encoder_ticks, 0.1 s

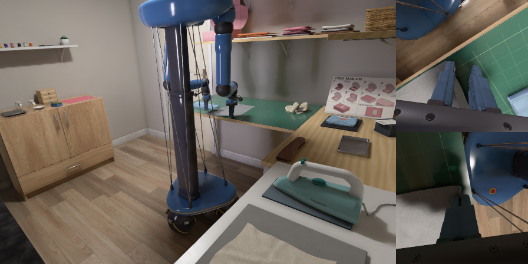R joints -22 -13 102 2 -95 -68, 313 -114 827, -10 0 -99, -99 0 10, 2. L joints -19 -18 110 -1 -91 -24, 313 140 843, 1 1 -100, 68 73 1, 24. Torso joints 786. Base. Camera -1202 -1094 1380, 70 62 -36, 65 -76 -6
1802,1906,3212,2072,965,1273,2,1837,1844,3297,2042,1010,1770,24,786,0,0,2048

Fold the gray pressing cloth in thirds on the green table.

1802,1906,3212,2072,965,1273,5,1824,1844,3300,2038,1009,1681,24,786,0,0,2048
